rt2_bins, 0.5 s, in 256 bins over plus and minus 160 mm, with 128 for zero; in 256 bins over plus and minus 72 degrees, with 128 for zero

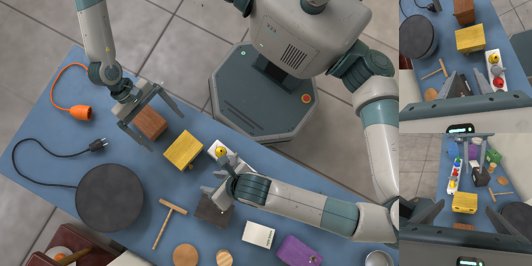R 553 -131 152, 4 71 -71, 100 -6 -1, 128. L 588 75 124, 15 -35 -92, -98 6 -18, 50. Base. Camera 639 74 1192, -14 -11 -98, -62 79 0

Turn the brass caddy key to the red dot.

1 128 128 128 128 128 128 0 128 128 128 128 128 128 155 128 128 128
